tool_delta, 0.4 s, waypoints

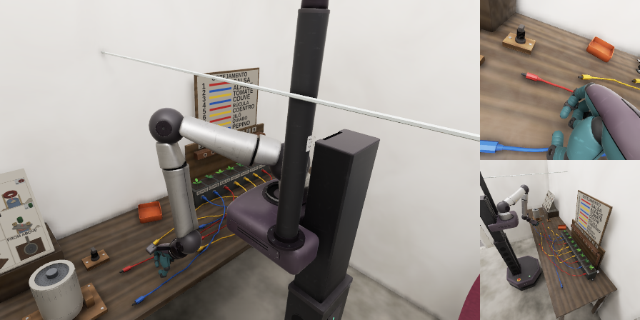R -258 790 746, -26 96 -14, -51 -1 86, 10, tips 17 29 106, 18 65 108, 7 43 74, -10 40 66, -21 39 60. Base. Camera 834, 1 43 90, 100 -3 0

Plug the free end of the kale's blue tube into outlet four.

R549458524510501467501t500500500i500499500m500500499r500500500l500500500 B500500500
